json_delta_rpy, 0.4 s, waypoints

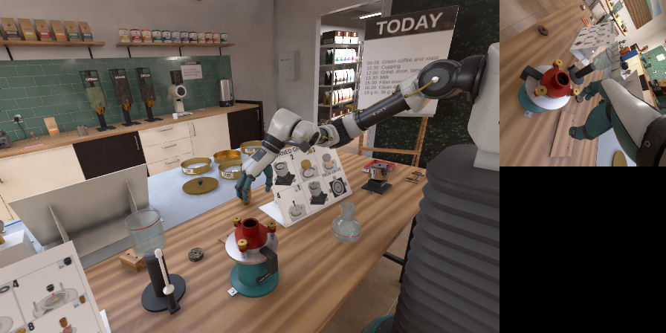R 455 -480 1041, -2 -18 -98, 99 -10 0, 70, tips 15 5 124, 23 90 126, 6 89 126, -10 40 66, -21 39 59. Base. Camera 846 7 1380, -57 -73 -37, -77 63 -7

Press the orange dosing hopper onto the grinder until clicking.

{"arm": {"position": {"x": 1.1, "y": 1.2, "z": -0.1}, "thumb": {"thumb_x": -0.1, "thumb_y": -0.1, "thumb_z": 0.0}, "index": {"index_x": 0.0, "index_y": 0.1, "index_z": 0.0}, "middle": {"middle_x": 0.0, "middle_y": -0.2, "middle_z": 0.0}, "ring": {"ring_x": 0.0, "ring_y": 0.1, "ring_z": -0.5}, "little": {"little_x": 0.3, "little_y": -0.1, "little_z": 0.0}}, "base": {"forward": 44.6, "left": 16.4, "turn_left": -4.7}}
